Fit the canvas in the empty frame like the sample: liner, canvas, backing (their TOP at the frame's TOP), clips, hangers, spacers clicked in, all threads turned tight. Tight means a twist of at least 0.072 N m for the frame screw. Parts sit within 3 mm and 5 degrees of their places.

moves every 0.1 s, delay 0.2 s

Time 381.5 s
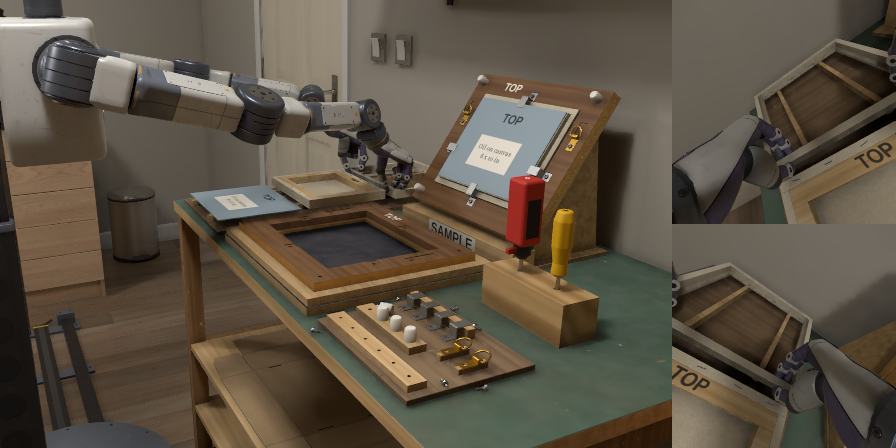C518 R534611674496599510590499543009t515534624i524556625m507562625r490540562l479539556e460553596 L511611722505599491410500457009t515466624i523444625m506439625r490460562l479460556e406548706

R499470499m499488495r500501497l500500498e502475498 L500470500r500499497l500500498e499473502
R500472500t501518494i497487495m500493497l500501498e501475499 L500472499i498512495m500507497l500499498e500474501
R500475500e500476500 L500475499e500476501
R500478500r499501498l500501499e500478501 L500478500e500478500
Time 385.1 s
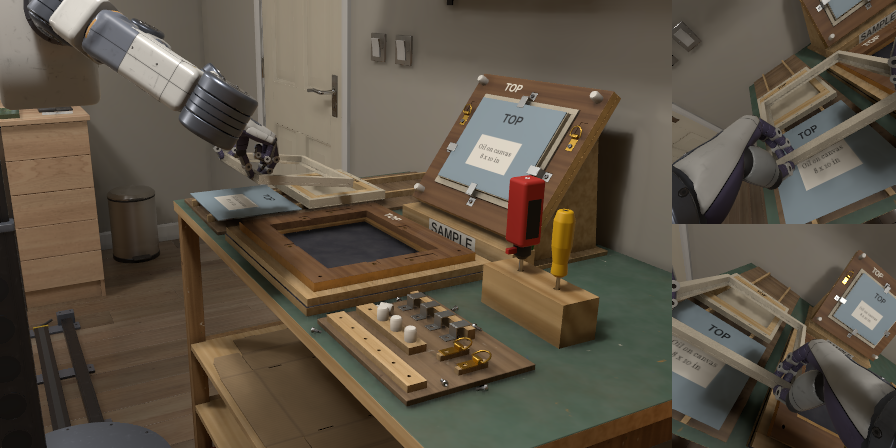C518 R455589620496599510590500543006t515536624i524557626m506558624r490543556l478542551e454541522 L432588667506599490410501456007t515464624i524443625m506442625r490457556l478458551e370526734

hold
B500498500
B500492500
B500482500
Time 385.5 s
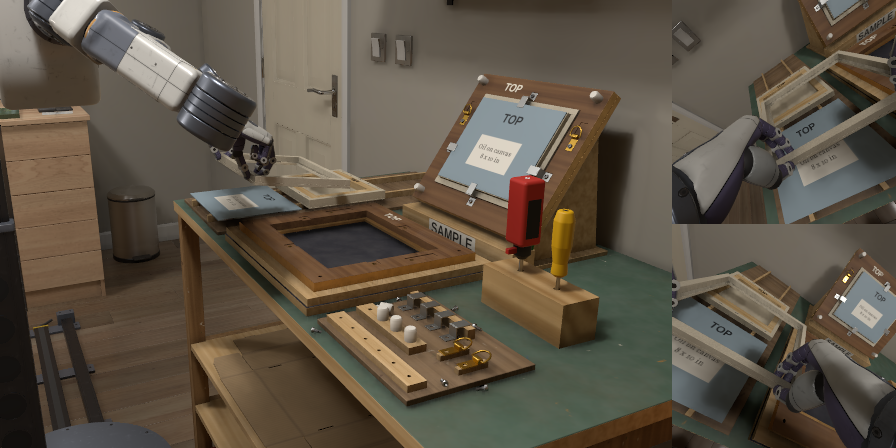C518 R454589619495599510590500543006t515536624i524557626m506558624r490543556l478542551e454541521 L431589666505599490410501456007t515464624i524443625m506442625r490457556l478458551e370527734

B500470500
B500459500
Rt502517494i497485494m499494498 Lt501483494i497513495 B500449500
B500442500
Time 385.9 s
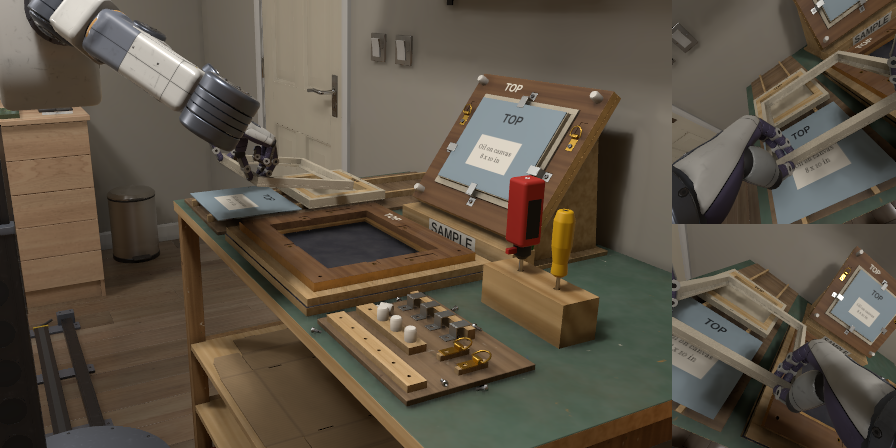C518 R457589614495599510590500543006t515536624i524557626m506558624r490543556l478542551e457541516 L434589661506599490410501456007t515464624i524443625m506442625r490457556l478458551e373527728

B500437500
B500434500
B500432499
B500431499
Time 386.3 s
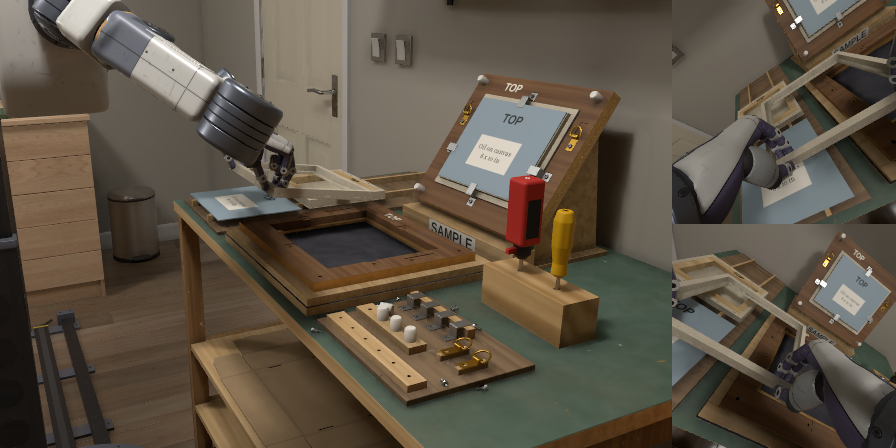C518 R468589592495599510590500543006t515536624i524557626m506558624r490543556l478542551e467541494 L445589639505599490410501456007t515464624i523443625m506442625r490457556l478458551e384527707

B500434500
B500439500
B500444500
B500452500
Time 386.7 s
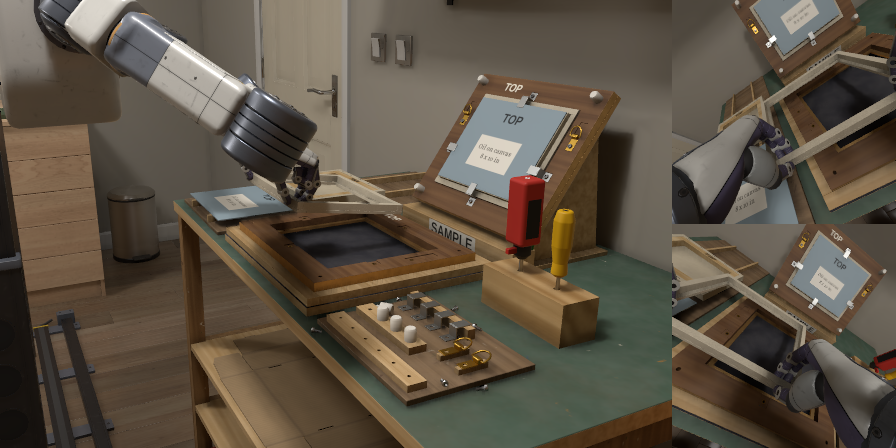C518 R481589566495599510590500543006t515536624i524557626m506558624r490543556l478542551e480541469 L458589613505599491410500456007t515464624i523443625m506442625r490457556l478458551e397527681

B500461500
B500471500
B500482500
hold
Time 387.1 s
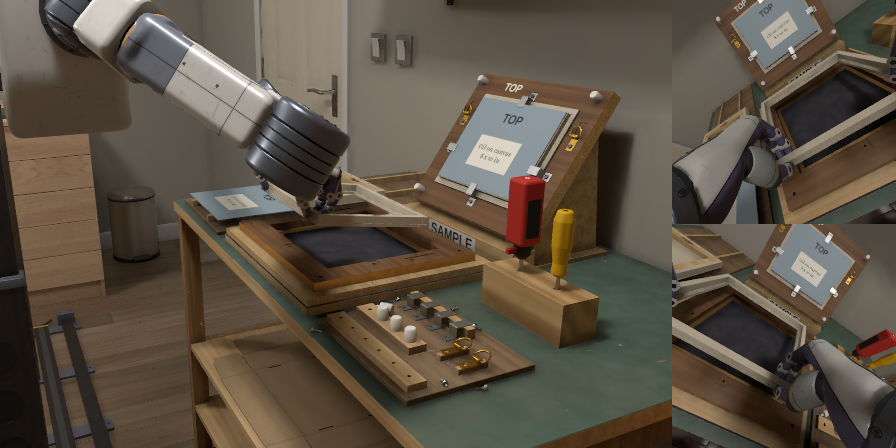C518 R491589547495599510590500543006t515536624i524557626m506558624r490543556l478542551e489541450 L467589594505599491410500456007t514464624i523443625m506442625r490457556l478458551e406527662

hold
R499501503 L499501503 B500500500
R500507503 L499508503
R501514502 L501514502
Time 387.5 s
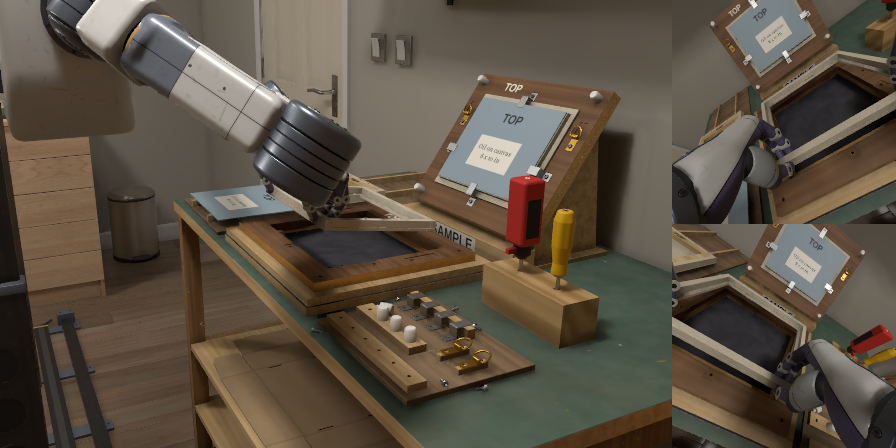C518 R492589543495599510590500543006t515536624i524557626m506558624r490543556l478542551e491541445 L469589590505599491410500456007t514464624i523443625m506442625r490457556l478458551e408527658

R501515502 L502515501
R501511503 L501511503
R500506503 L499507503
hold
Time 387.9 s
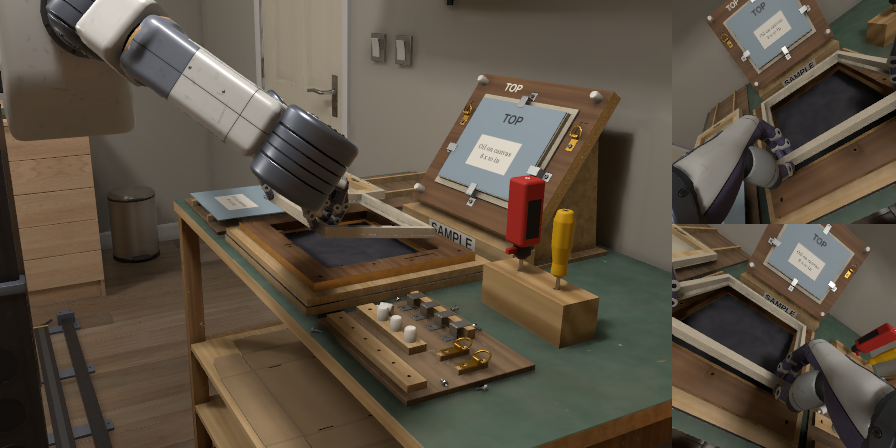C518 R493593544495599510590500543006t515536624i524557626m506558624r490543556l478542551e491544446 L470593591505599491410500456007t515464624i523443625m506442625r490457556l478458551e407529658

hold
L501499499500500500500
hold
L500500500
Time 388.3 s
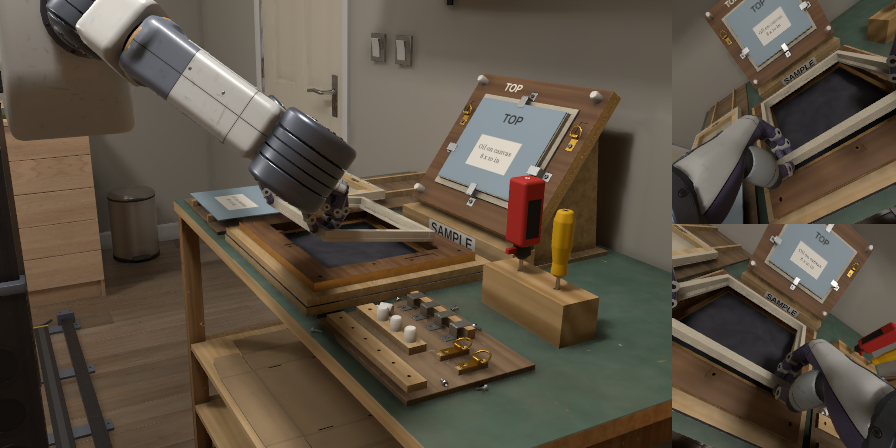C518 R493595545495599510590500543006t515536624i524557626m506558624r490543556l478542551e490544447 L469595592505599490410500456007t515464624i523443625m506442625r490457556l478458551e406530658

hold
hold
R501505500501499501500 L502502500501500501500
R503510500502499501500 L503505500502500501500
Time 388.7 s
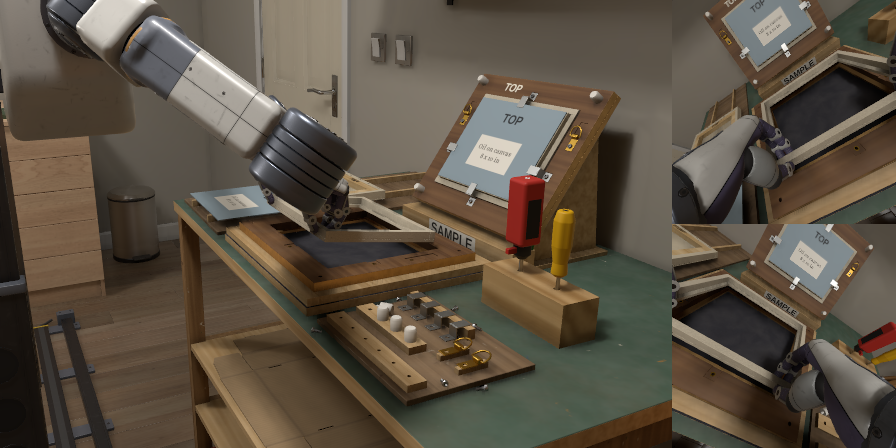C518 R493595544495599510590500543006t515536624i524557626m506558624r490543556l478542551e490544446 L469595592505599490410500456007t515464624i523443625m506442625r490457556l478458551e407530658

R502510500 L503505499
R501506500501500500500 L501505499501500500500
R500502500 L500503499
R500500499t501516494i497485493m500495498 L500501498
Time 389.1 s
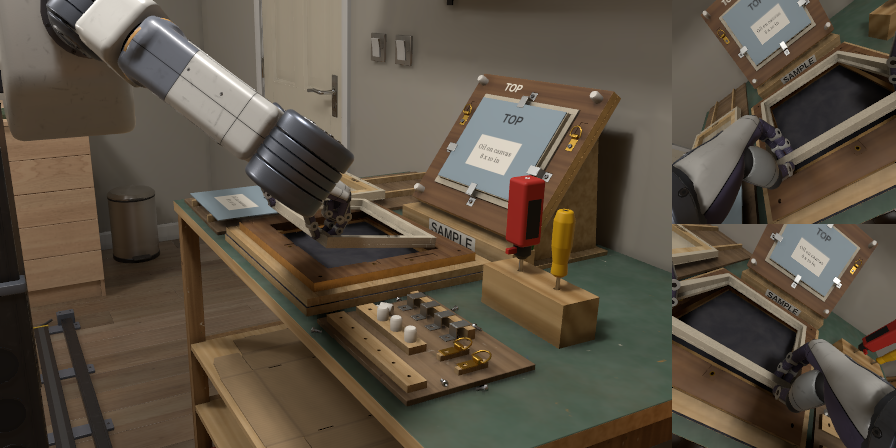C518 R494598544494599511590500544006t515536624i524557626m506558624r490543556l478542551e489545445 L470597592504600492410500456007t515464624i523443625m506442625r490457556l478458551e408530657

R500500499499500500500 L501502498499500499500
R500502499498500499500 L501506499498500499500
R500505501 L500509500
R499509502 L500510501
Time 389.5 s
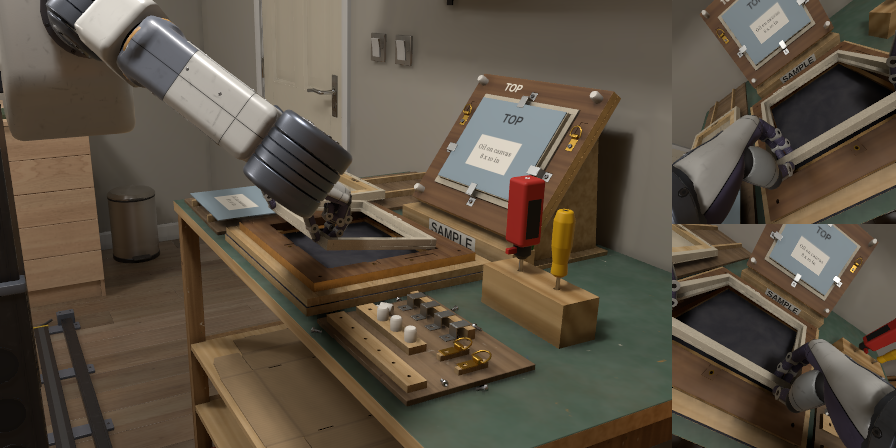C518 R494598544494599511590500544006t515535624i525557625m506558624r490543556l478542551e489545445 L470598591504600492410500456007t515464624i523443625m506442625r490457556l478458551e408531656

R500510501 L500510501
R501510501 L501510500
R502510501 L502510500e503501498
R501510501 L502510500e506496499
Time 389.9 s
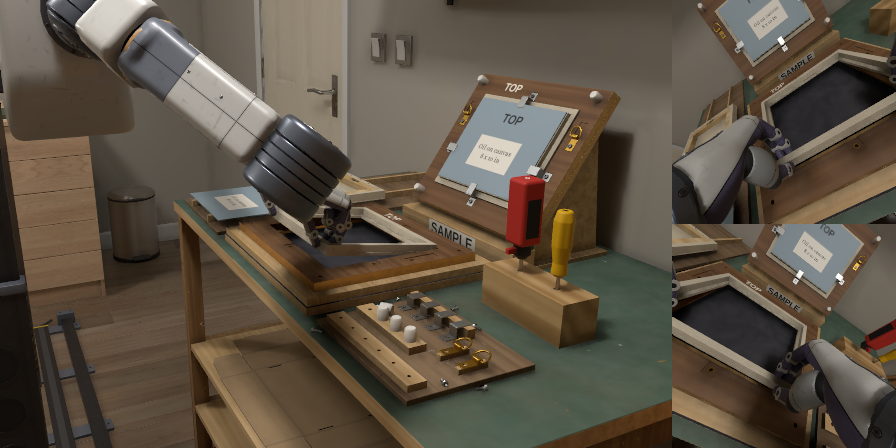C518 R494602544495599510590500544006t515535624i525556625m506557624r490543556l478542551e489546446 L470602591505599491410500456007t514465624i523443625m506442625r490457556l478458551e407533656

R500508501 L501508500e510491499
R499507500 L500507500e513487499
R499506500 L500506499e516484498
R499505500 L500505499e516484497
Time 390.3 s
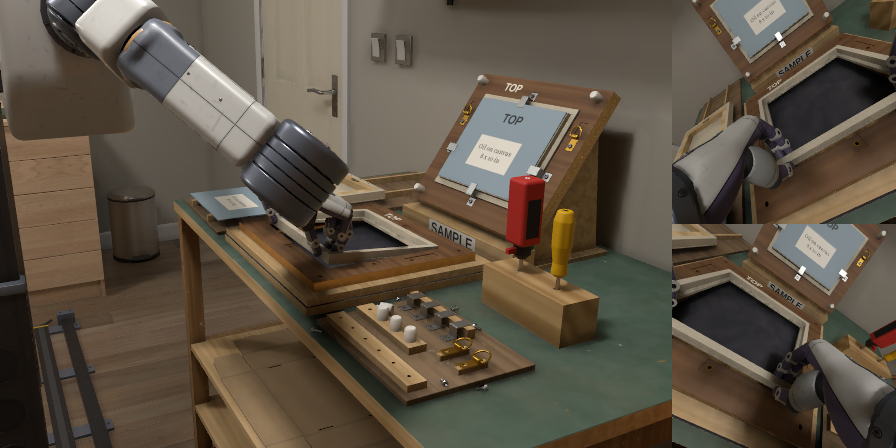C518 R494606544495599510590500544006t515535624i525556625m506557624r490543556l478542551e488548446 L471606591505599491410500456007t514465624i523443625m506443624r490457556l478458551e410532656

R499503500 L500503500e510489498
hold
hold
hold
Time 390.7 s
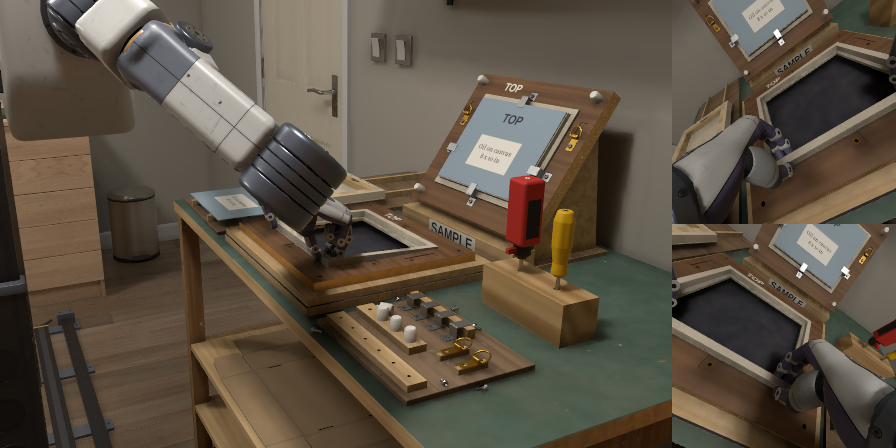C518 R494608544495599510590500544006t515535624i525556625m506557624r490543556l478542551e487549446 L471608591505599491410500456007t514465624i523444625m506443624r490457556l478458551e415526655

hold
Rt500509497i498493497m500498499 Lt501491498i499506498m500503499
Rt499500500i500499500m500499500 Lt500499500i500500501m500501500
Rt500498500i500502500m500502500 Lt500502500i500498500m500498500
Rt500496500i500504500m500504500 Lt500503500i500496500m500496500
R500500500t500493500i500509500m500508500r500499502l500499501 Lt501507499i500491499m500492500r500501502l500501501
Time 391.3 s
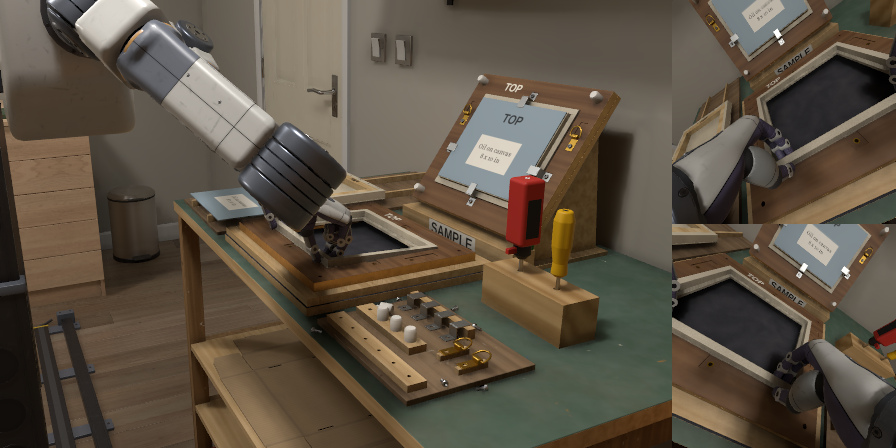C518 R494608544495599510590500544009t515533624i525557625m506557624r490543556l478542551e487549446 L471608591505599491410500456009t514467625i523443626m506443625r490457556l478458551e415526655

Rt500494500i499509500m500507501r500500504l500499503 Li500491500m500493501r500502504l500500503
Rt500497500i499506500r500499504l500499503 Lt501504500i501494500r500501503l500501503
Rr500497504l501499506 Lm500498500r500501506l501502505
R500496500m500501500r500497504 L500496500t500500501l501502504
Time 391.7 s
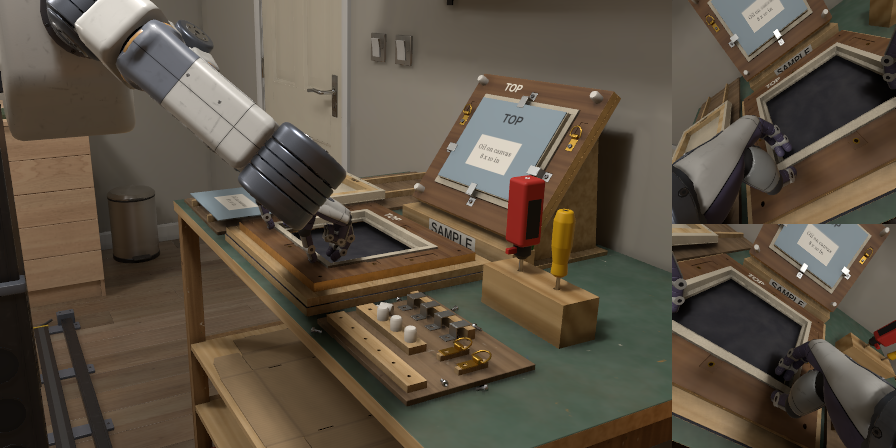C518 R494608544495599510590500544023t515527624i524566625m506565625r490543559l478541553e487549446 L471608591505599491410500456024t515473624i523434625m506435625r490459559l478459553e415526655

R500489500r500498504l501499504 L499489500m500499500r500501505l500500503
R502482501500498500500r500500502e507490501 L501482502500501500500r500500502l500500502
R505480504499496499500m500501500r500500502 L505479504500505500500r500500502
R510483508499491499500t500498500i500502500m500502500l500500501 L511482508501509499500t500501500i500499500m500498500
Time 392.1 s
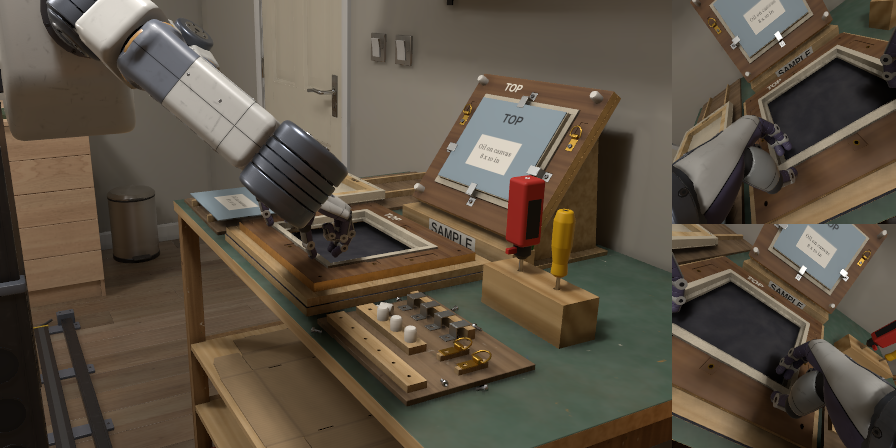C518 R494605544495599510590500544025t515527624i524567625m506566625r490539564l479539559e488548446 L471605591505599491410500456026t515474625i524433625m506433625r490460565l478460558e415525655

R515490512499487498500r500501501 L515490512502514499500l501500501
R519496514499484497500t500497500i500502500m500503500r500501501 L519496515503517499500t500503500i500497500m500497500
R520499515499482497500 L521499516503518499500i500498500
R521499515499481497500t500498500i500502500m500503500 L521499516503519499500t500503500i500497500m500497500
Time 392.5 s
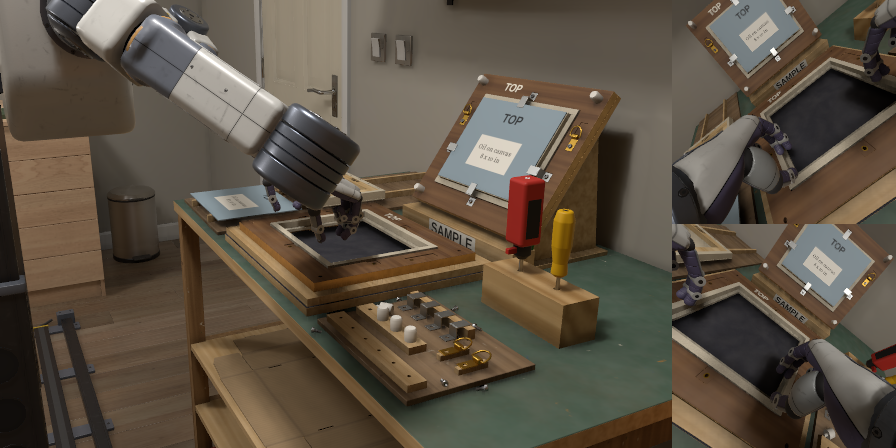C518 R499599548496600508582499557028t515525624i524569625m506568625r490540565l479539560e491543447 L475599595504600492405502470028t515475625i524432625m506432625r490460566l479461559e413518658

R522499516499481497500 L521499517503519498500e493492504
R521499516500481497500t501498500i500503500m500502500 L521499517503519498500t500502500i500498500m500498500e492497504
R520499516500482497500 L520500517503519499500e494499503
R520499516499482497500t500497500i500503500m500502500 L520499517503519499500t500503500i500498500m500498500e499495501
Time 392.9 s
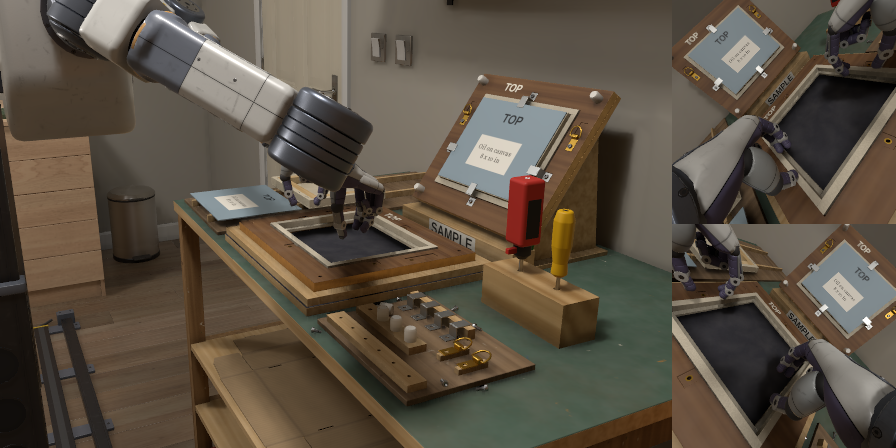C518 R508599555499600505564497577033t514523624i524571625m506572625r490540566l479539560e495539450 L484599602504600496400504497034t515478625i524429625m506429625r490460566l479461559e411512660

R521499515499481497500 L520499516503519498500i500498500e504490499
R521499515499481496500t500497500i500502500m500503500 L521499516503519498500t500503500i500497500m500497500e512485495
R521499515499481496500 L520500515503519499500e520477491
R518499513500484497500t500497500i500502500m500503500 L518499513503516499500t500502500i500497500m500497500
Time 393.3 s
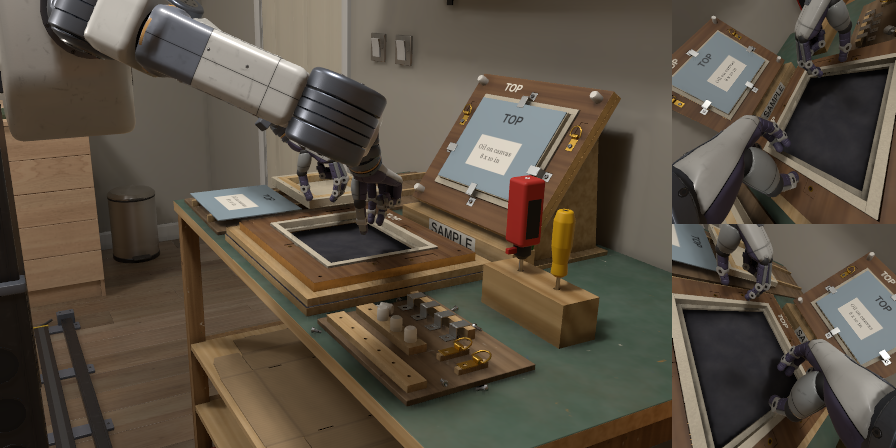C518 R516598561502600504540495591038t515520624i524574625m506574625r490540566l479539560e500533455 L493599609505600499403506525039t515480625i524427625m506426625r490460566l479461559e411509660

R512499508500490498500i500502500 L512499509502511499500
R507500505500493499500 L509498507502506498500m500499500e519476486
R505499504500495499500e504494507 L508498506502504497500e517481486
R505500504500495499500 L506499504501505499500
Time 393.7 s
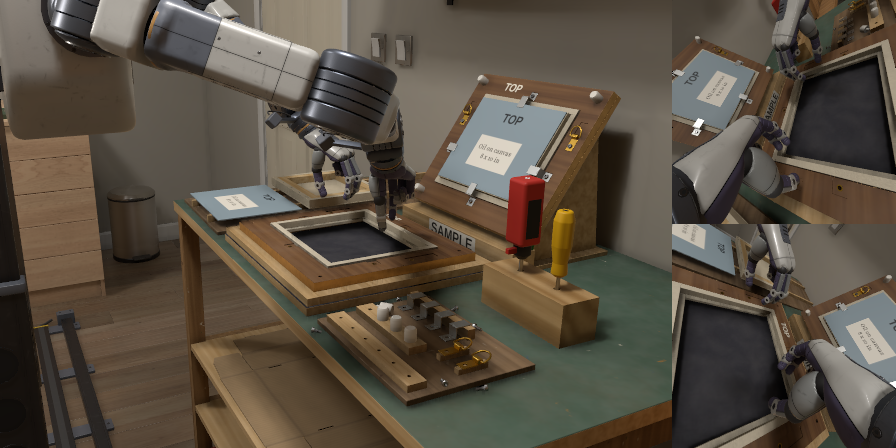C518 R523598566505600504522495597044t515517624i524576625m506577625r490540566l479539560e503528462 L499598614507600501411506544044t514482625i524423625m506423625r490460566l479461559e420498655

R505499505499495499500 L504500504500506501500
R506501504499495499500 L504501504500506501500e508496493
R509500506500492499500t500499500i500501500m500501500 L508501507501508499500t501502500i500499500m500499500
R515499511499487498500 L511502510502512498500
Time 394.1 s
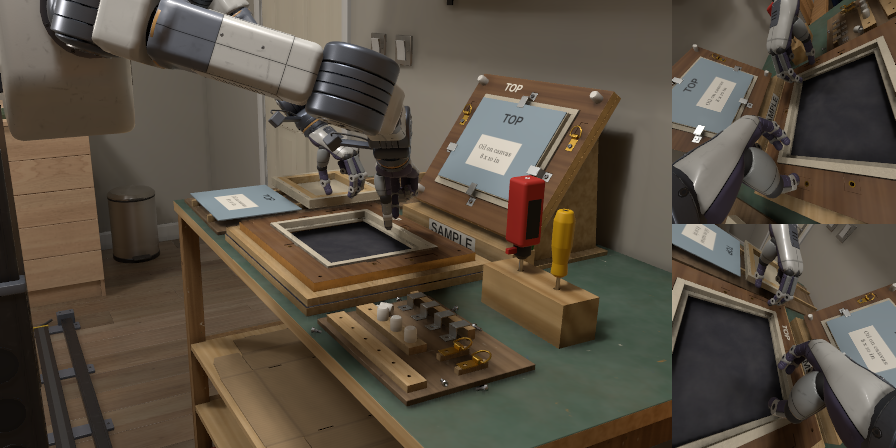C518 R525598568506600504514495599044t515517624i524576625m506577625r490540566l479539560e505526465 L502598617508600501414506551044t514482625i524423625m506423625r490460566l479461559e427490649

R515498513499487497500i500501500 L509501509501509499500
R509499508500492498500
hold
L500500498
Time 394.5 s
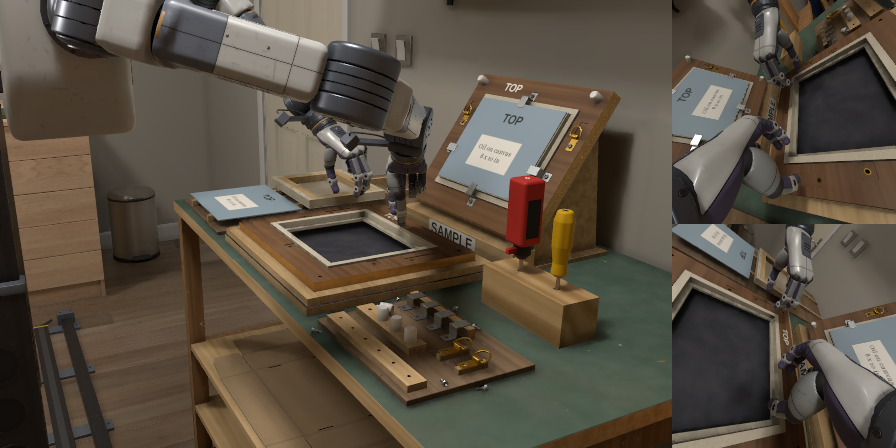C518 R531598572508600504498496600046t515516624i524577625m506578625r490540566l479539560e506526471 L506598620510599502421507561046t515484625i524422625m506422625r490460566l479461559e429492648

hold
hold
hold
hold
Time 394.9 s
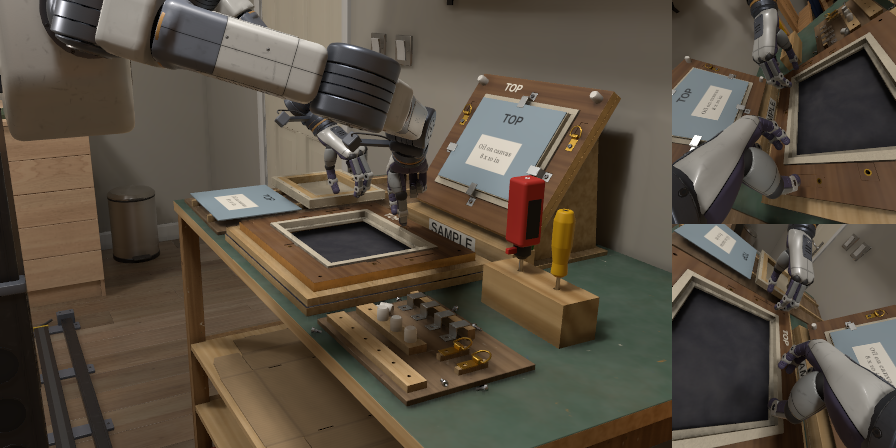C518 R531598572508600505497496600046t515516624i524577625m506578625r490540566l479539560e506527471 L506598619510599502421507561047t515484625i524422625m506422625r490460566l479461559e429493648

L500500500
hold
hold
hold
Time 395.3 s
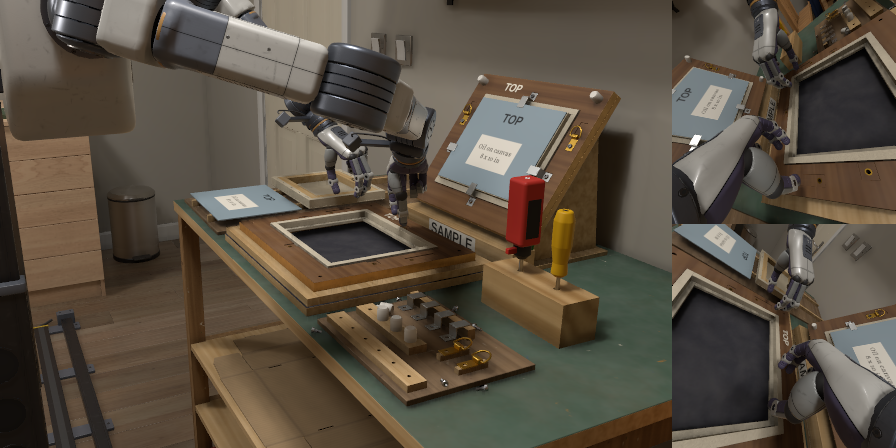C518 R531598572508600505497496600046t515516624i524577625m506578625r490540566l479539560e506527471 L506598619510599502421507561047t515484625i524422625m506422625r490460566l479461559e429493648

hold
B500505500
B500514500
B500526500
B500536500
B500546500
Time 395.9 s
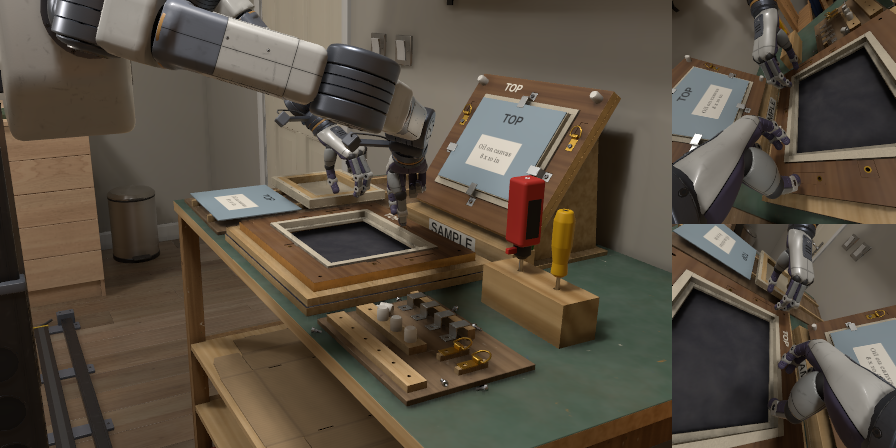C518 R530598573508600505497495600046t515516624i524577625m506578625r490540566l479539560e505527473 L505598621510599502421507561047t515484625i524422625m506422625r490460566l479461559e428493650

B500554500
B500561500
L500500501 B500565500
B500568500
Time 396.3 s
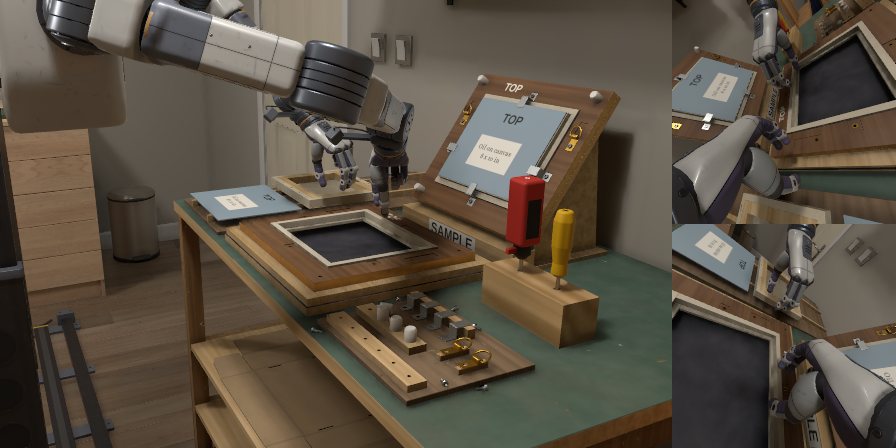C518 R522598590508600505497495600046t515516624i524577625m506578625r490540566l479539560e497527490 L497598638510599502421507561047t515484625i524422625m506422625r490460566l479461559e420493666

B500569501
B500569501
B500565500
B500561500
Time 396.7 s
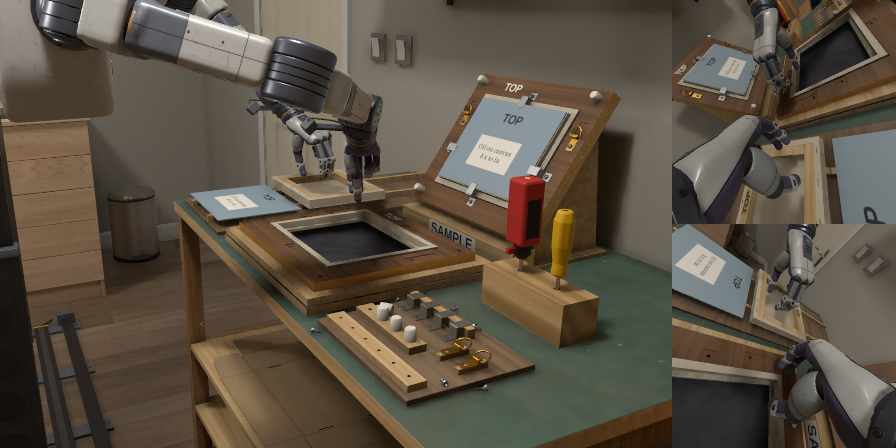C518 R509598616508600505497496600046t515516624i524577625m506578625r490540566l479539560e484527515 L484598663510599502421507561047t515484625i524422625m506422625r490460566l479461559e407493692

B500555500
B500546500
B500537500
L501500498501500500500 B500527500
